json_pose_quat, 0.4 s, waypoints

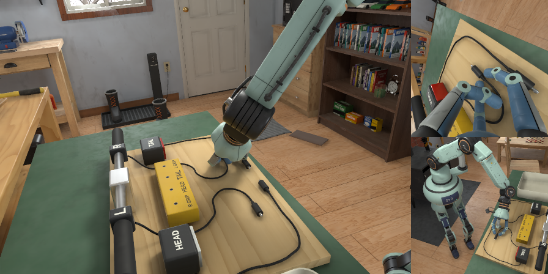R 591 85 38, 40 -58 -71, -39 59 -70, 27, tips 0 29 103, 15 9 147, -15 9 147. Base. Camera 383 753 440, 32 -84 -45, -95 -31 -8
{"arm": {"position": [0.591, 0.085, 0.038], "rotation": [0.113, -0.270, 0.884, -0.364], "gripper": 0.027, "thumb": [0.000, 0.029, 0.103], "index": [0.015, 0.009, 0.147], "middle": [-0.015, 0.009, 0.147]}, "base": [0.000, 0.000, 0.000]}

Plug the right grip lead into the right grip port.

{"arm": {"position": [0.591, 0.084, 0.035], "rotation": [0.114, -0.269, 0.884, -0.364], "thumb": [0.000, 0.028, 0.102], "index": [0.015, 0.011, 0.148], "middle": [-0.014, 0.011, 0.148]}}
